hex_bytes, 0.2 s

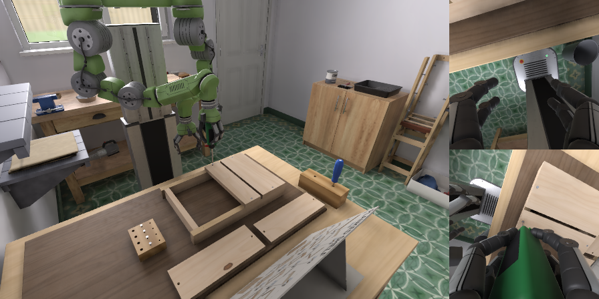R -64 488 896, 3 100 -5, 85 -5 -52, 19, tips 20 -16 144, 18 18 145, -18 17 145, -18 -17 145. L -192 603 1016, 0 100 0, -94 0 -33, 87, tips 19 51 146, 18 -51 147, -18 -51 147, -18 51 147. Base. Camera 700, -1 52 86, 100 1 0

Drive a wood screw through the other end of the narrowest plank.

7FF801809800800800F838008008008008008008008008008008008008008008008008008004F0800800800800800800800800800800800800800800800
